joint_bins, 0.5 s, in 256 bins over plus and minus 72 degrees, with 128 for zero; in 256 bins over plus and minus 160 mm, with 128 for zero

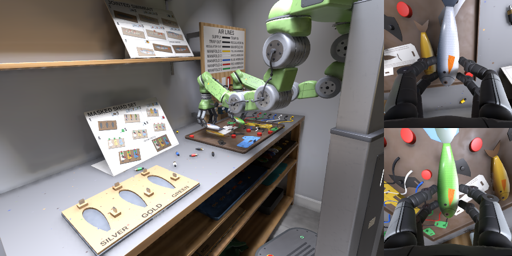R joints -20 17 51 43 124 143 71, 568 -19 89, 0 0 -100, 30 95 0, 38, tips 18 -27 146, 18 27 146, -18 28 146, -18 -27 146. L joints 0 15 49 49 61 -149 -21, 591 192 90, 0 0 -100, -13 99 0, 39, tips 18 27 147, 18 -28 146, -18 -27 146, -18 25 147. Torso joints 674. Base. Camera -419 850 439, 84 -46 -29, -49 -87 -6

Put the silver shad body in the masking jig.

128 127 129 128 128 128 128 46 128 128 128 128 128 128 128 128 128 128 128 128 128 128 129 128 128 128 128 49 128 128 128 128 128 128 128 128 128 128 128 128 128 95 231 151
